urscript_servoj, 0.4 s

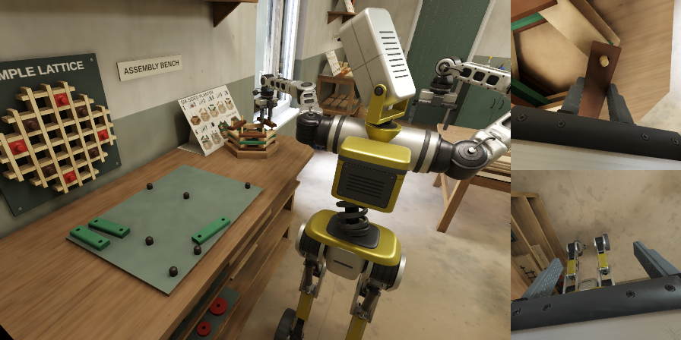R joints 129 39 -99 104 -57 98 -115, 378 -142 295, 0 0 -100, 0 -100 0, 110. L joints 100 18 96 48 77 90 -5, 462 585 144, 0 0 -100, 87 -50 0, 35. Torso joints 401. Base. Camera -818 -21 632, 77 40 -49, 47 -88 3
servoj([2.2460, 0.6734, -1.7344, 1.8163, -0.9989, 1.7023, -2.0044]) # right
rq_move(0) # right
servoj([1.7417, 0.3076, 1.6757, 0.8427, 1.3472, 1.5638, -0.0906]) # left
rq_move(174) # left
set_torso([0.401])
set_base([0.000, 0.000, 0.0000])

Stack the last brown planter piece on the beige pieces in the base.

servoj([2.2454, 0.6721, -1.7347, 1.8149, -0.9991, 1.7022, -2.0046]) # right
servoj([1.7021, 0.3080, 1.7001, 0.8478, 1.3664, 1.5294, -0.0933]) # left
rq_move(144) # left
set_base([0.000, 0.000, -0.0001])
